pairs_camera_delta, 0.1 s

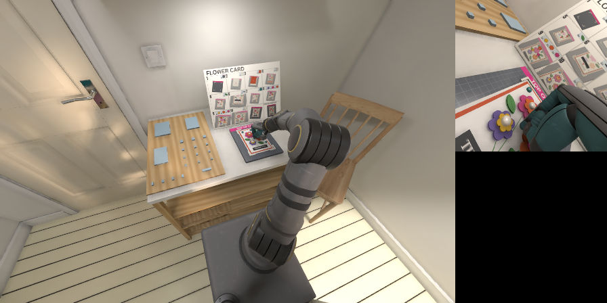R 140 -73 784, -3 61 80, -56 -67 49, 0, tips 18 37 68, 15 39 104, 5 36 62. Base. Head -18 50. Camera 579, 0 -64 -77

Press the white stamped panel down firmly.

position x=+0 y=+6 z=+5 rotation rx=-0.3 ry=+0.0 rz=-0.1 thumb thumb_x=+0 thumb_y=+0 thumb_z=+0 index index_x=-1 index_y=+2 index_z=+1 middle middle_x=+0 middle_y=+0 middle_z=+0 | base forward=+0 left=+0 turn_left=+0.0 | head pan=+0.1 tilt=+0.0
